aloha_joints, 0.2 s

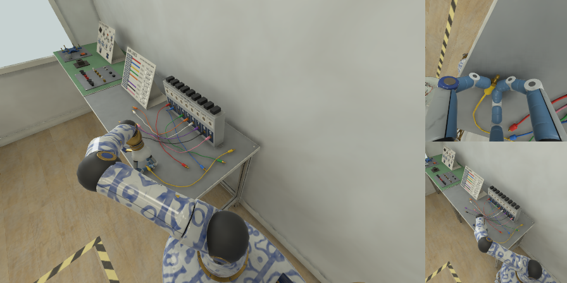R joints 148 -69 125 79 54 69 55, 577 8 853, -14 -1 -99, 8 -100 0, 6, tips 0 -19 132, 5 5 132, -6 5 132. Torso joints 571. Base. Head -42 48. Camera -1 98 1594, 50 -45 -74, -67 -74 0
[2.582, -1.200, 2.181, 1.386, 0.939, 1.212, 0.960, 0.04, 0.000, -0.019, 0.132, 0.005, 0.005, 0.132, -0.006, 0.005, 0.132, 0.571, 0.000, 0.000, 0.000, -0.734, 0.837]

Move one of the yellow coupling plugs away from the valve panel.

[2.582, -1.200, 2.181, 1.386, 0.939, 1.212, 0.959, 0.05, 0.000, -0.019, 0.132, 0.006, 0.005, 0.132, -0.007, 0.006, 0.132, 0.571, 0.000, 0.000, 0.000, -0.734, 0.837]
